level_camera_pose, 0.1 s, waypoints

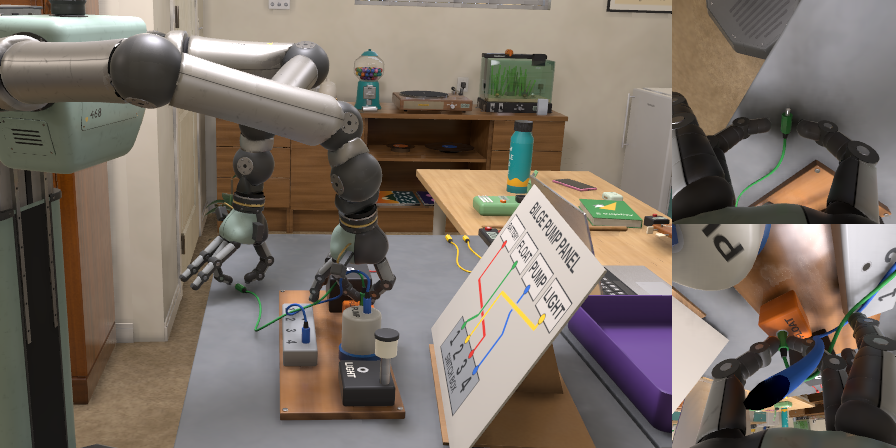R 57 477 1237, 8 94 34, -94 -3 33, 5, tips 0 -13 143, 23 78 145, 0 9 145, -23 78 145. L -173 535 1433, -13 99 -4, 80 13 58, 26, tips 0 23 129, 23 -103 129, 0 -21 131, -23 -102 129. Base. Camera 551, 1 28 96, 100 -3 0
R514619559508594534406497533005t500500500i500500500m500500500r500500500 L457634608487599496580513558026t500500500i500500500m500500500r500500500 B500500500

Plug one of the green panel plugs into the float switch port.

R514619559509594534406497533000t500529482m500458468 L457635608t500501500
